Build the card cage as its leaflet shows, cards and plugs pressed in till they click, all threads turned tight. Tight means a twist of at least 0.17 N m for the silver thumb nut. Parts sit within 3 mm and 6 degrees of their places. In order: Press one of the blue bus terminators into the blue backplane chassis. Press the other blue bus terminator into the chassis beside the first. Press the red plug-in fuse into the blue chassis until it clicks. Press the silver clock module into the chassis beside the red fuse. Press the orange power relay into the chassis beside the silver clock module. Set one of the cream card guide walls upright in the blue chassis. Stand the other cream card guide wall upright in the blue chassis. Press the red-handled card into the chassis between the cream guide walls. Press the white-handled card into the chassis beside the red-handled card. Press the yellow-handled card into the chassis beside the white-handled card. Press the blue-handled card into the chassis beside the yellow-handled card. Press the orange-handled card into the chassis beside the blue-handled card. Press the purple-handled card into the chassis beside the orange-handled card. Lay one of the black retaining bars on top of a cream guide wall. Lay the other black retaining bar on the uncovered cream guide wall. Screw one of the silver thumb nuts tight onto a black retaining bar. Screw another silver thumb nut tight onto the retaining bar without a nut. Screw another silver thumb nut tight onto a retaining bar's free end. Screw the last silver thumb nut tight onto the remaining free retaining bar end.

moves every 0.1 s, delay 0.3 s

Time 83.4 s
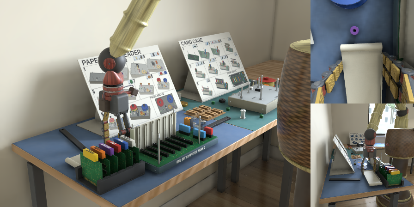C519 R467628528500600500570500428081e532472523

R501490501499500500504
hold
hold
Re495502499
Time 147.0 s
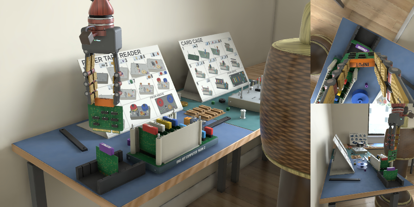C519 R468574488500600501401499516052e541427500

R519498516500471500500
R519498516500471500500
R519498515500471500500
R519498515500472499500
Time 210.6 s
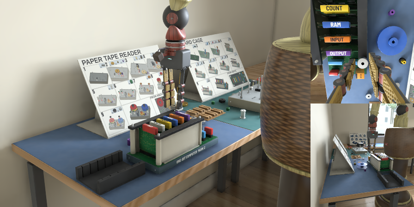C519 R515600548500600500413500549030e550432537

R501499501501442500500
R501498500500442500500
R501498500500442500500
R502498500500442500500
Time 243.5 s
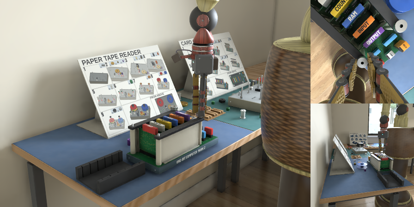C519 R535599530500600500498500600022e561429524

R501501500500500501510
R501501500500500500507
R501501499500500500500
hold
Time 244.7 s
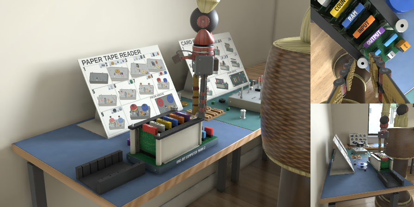C519 R535600530500600500479500598029e560429525

R501499501500446500500
R501498500500446500500
R501498500500446500500
R501498500500446500500
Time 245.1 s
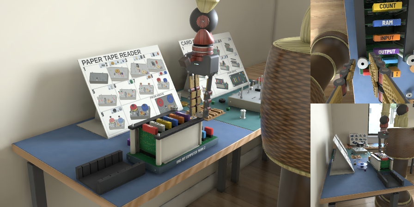C519 R535600530500600500417500555029e560429525

R501498500500446500500
R501498500500446500500
R502499500500445500500
R502499500500445500500
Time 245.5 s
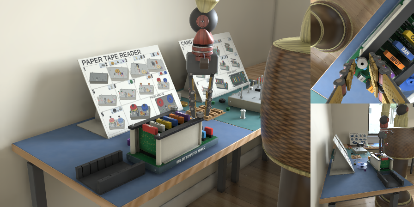C519 R535600530500600500400500490029e559429525

R501499500500446500500
R501498500500446500500
R501498500500446500500
R501498500500446500500
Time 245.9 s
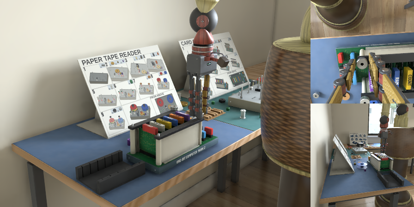C519 R535600530500600500437500423029e559429525

R501498500501446500500
R501498500501446500500
R501499500500446500500e496500501
R501499500500446500500
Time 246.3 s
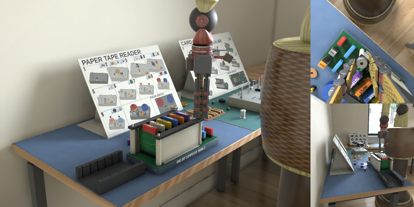C519 R535600530501600500519500402029e559429525

R502499500500446500500
R502498500500445500500
R502498500500445500500
R501498500500446500500e498500500
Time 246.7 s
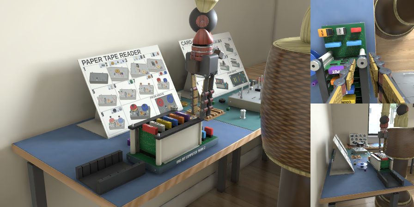C519 R535600530500600500582500443029e558428525

R501499500500446500500
R501498500500446500500
R502498501500446500491
R502498501500446500500
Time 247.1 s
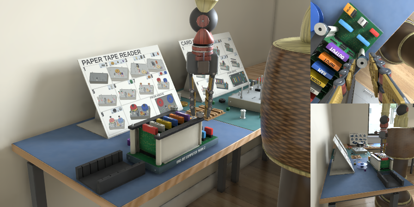C519 R535600530500600500598500518029e557428525

R502499500500449500500
R501499500500467500500
R501499500500491500500
R501498500500521500500
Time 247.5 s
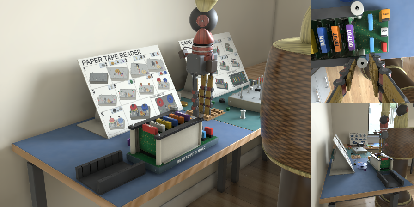C519 R535600530500600500558500582029e556428526

R501498500500545501500
R501498499500556501500
R501498499500558500496
R501498499500558500500
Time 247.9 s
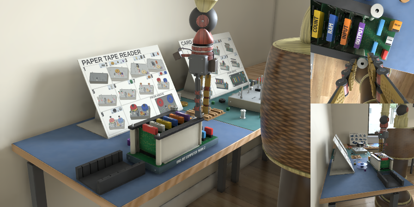C519 R535600530501600500559499581023e556428525

R501498499500558500500
R501498500500558501500
R501498500499558501500
R501498500499558501500
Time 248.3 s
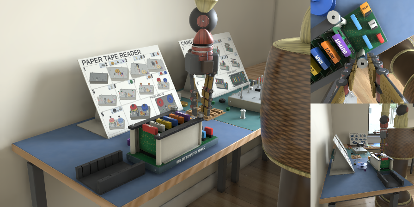C519 R535600530500600501599499511023e557428525

R501498500500558500500
R501498499500558500500
R501498500500558501500
R501498500499558501500
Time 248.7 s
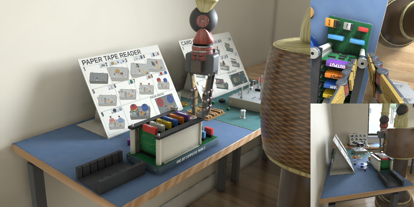C519 R535600530500600500575500434023e558428525

R501498500500558501500
R501498500500557500500
R501498500500557500500
R501498500499558501500
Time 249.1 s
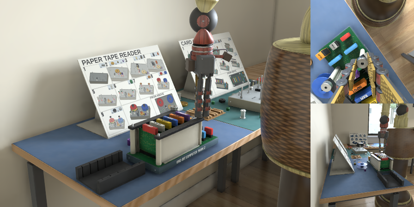C519 R535600530500600500501500400023e558429525

R501498500500558501500
R501498500500558501500
R501498500500558501500
R501498500500558501500
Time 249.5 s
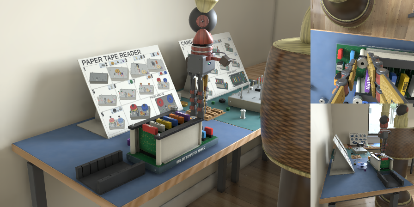C519 R535600530500600500427500432023e559429525

R501498500500558501500
R501498500500558501500
R501498500500558501500
R501498500500558501500
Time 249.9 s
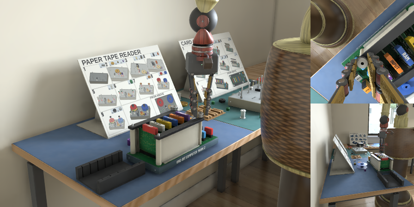C519 R535600530501600500400501508023e559429525

R501498500500558501500
R502498500500558501500
R502498500500554501500
R502498500500534500500
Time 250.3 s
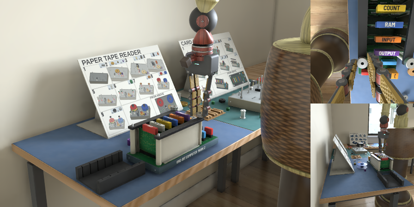C519 R535600530501600500431500572023e560429525

R502498500500513500500
hold
hold
R502498500500500500510
